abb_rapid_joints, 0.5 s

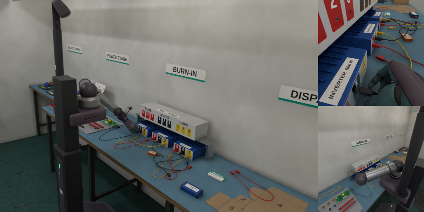R joints -67 96 -48 87 15 25 151, 553 92 34, 56 -4 -83, -8 -100 -1, 9, tips 11 30 123, 15 65 126, 7 44 67, -10 42 59, -22 40 54. Torso joints 857. Base. Camera -695 -1472 887, 66 69 -29, 74 -68 5
MoveAbsJ [-66.5,96.0,-47.6,86.6,15.2,24.8,151.4], vmax, fine, tool0;
g_MoveTo 9.4;
Set_thumb [11.2,29.9,123.5];
Set_index [14.9,64.7,125.7];
Set_middle [6.5,43.9,66.5];
Set_ring [-10.1,41.5,59.0];
Set_little [-22.0,40.4,53.6];
Set_torso [857.2];
Set_base [0.0,0.0,0.0];

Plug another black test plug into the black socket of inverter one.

MoveAbsJ [-70.1,97.2,-46.8,92.2,15.2,16.4,151.1], vmax, fine, tool0;
g_MoveTo 8.9;
Set_thumb [14.1,29.9,124.3];
Set_index [14.9,64.1,125.2];
Set_middle [6.6,43.3,73.4];
Set_ring [-10.1,40.4,65.6];
Set_little [-20.9,39.0,59.1];
Set_base [-0.3,0.0,0.0];
